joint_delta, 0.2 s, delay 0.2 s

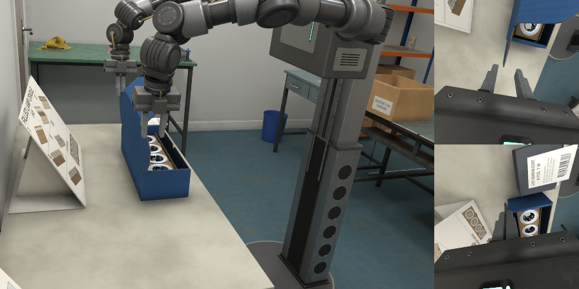R joints 94 17 -129 52 -53 32 -135, 673 -258 200, 0 17 -99, -100 1 0, 2. L joints 99 16 -129 55 -56 35 -135, 674 246 246, -1 -17 -99, -100 1 1, 34. Torso joints 874. Base. Camera 923 1206 633, -38 -84 -38, -92 37 11

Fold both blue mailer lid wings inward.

R499499499497500502499498 L477486493469514505497500 B500500500
